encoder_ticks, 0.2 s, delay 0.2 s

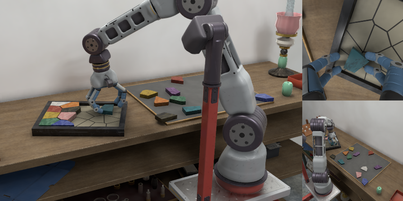R joints -43 19 102 -6 65 -42, 696 317 34, -1 -14 -99, 3 99 -14, 56, tips 19 -36 137, 18 36 136, -18 36 136, -18 -36 136. Torso joints 176. Camera -587 785 620, 83 -41 -38, -44 -90 1
1560,2265,3210,1976,2786,1565,56,19,-36,137,18,36,136,-18,36,136,-18,-36,136,176

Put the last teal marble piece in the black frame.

1578,2248,3234,1970,2773,1517,56,19,-36,136,18,37,136,-18,37,136,-18,-36,136,176
